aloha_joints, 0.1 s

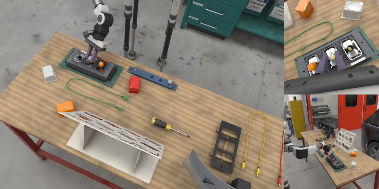R joints 91 99 -99 128 -123 65 74, 687 -237 82, 51 -27 -82, -45 -89 1, 22. Torso joints 672. Base. Camera 1457 122 1106, -52 -4 -86, -20 98 8
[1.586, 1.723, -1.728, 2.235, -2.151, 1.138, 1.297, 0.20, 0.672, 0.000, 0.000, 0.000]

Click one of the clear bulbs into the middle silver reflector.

[1.585, 1.719, -1.733, 2.234, -2.157, 1.138, 1.298, 0.00, 0.672, 0.000, 0.000, 0.000]
